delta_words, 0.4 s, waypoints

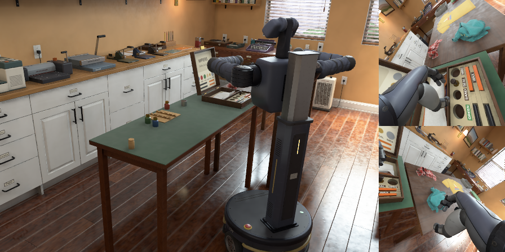R 681 527 2388, -4 98 17, -23 -18 96, 39, tips 15 20 124, 24 74 126, 7 74 125, -10 40 66, -21 39 59. L 369 615 2398, 0 100 1, -14 1 -99, 37, tips 15 -21 124, 24 -73 126, 6 -73 125, -10 -40 66, -22 -39 59. Base. Camera 1510, 1 37 93, 100 -3 0

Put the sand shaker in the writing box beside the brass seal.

R right 0 close 1t500500500i500500500m500500500r500500500l500500499 L left 47 up 8 near 53 tipnear 1 ccw 7 open 3t500502500i500498500m500499500r500500500l500500500 B500500500
